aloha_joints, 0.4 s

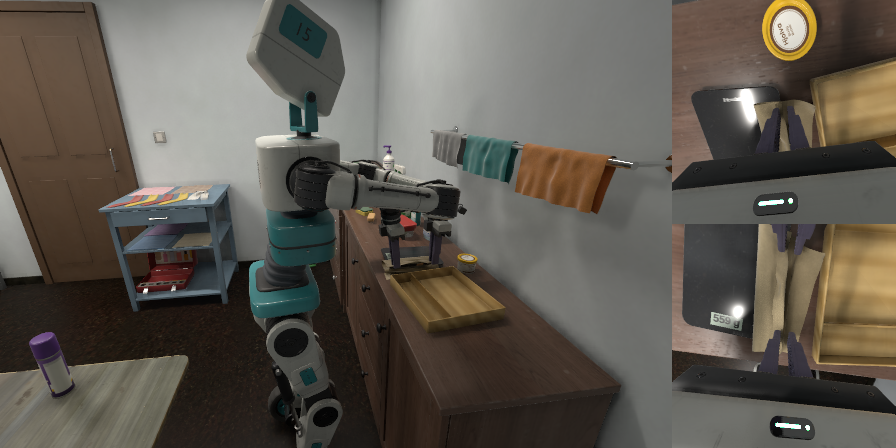R joints 80 9 -102 101 -110 80 -77, 388 22 47, 14 -1 -99, -13 -99 -1, 14. L joints 75 4 -88 58 -104 83 47, 540 14 42, 0 0 -100, -13 -99 0, 14. Torso joints 395. Base. Camera -86 -929 588, 24 91 -35, 97 -26 -2
[1.310, 0.070, -1.531, 1.009, -1.807, 1.454, 0.817, 0.11, 1.404, 0.154, -1.778, 1.761, -1.922, 1.400, -1.341, 0.11, 0.395, 0.000, 0.000, 0.000]

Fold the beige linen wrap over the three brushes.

[1.318, 0.058, -1.529, 1.030, -1.806, 1.464, 0.848, 0.11, 1.430, 0.192, -1.765, 1.816, -1.902, 1.420, -1.334, 0.11, 0.395, 0.000, 0.000, 0.000]
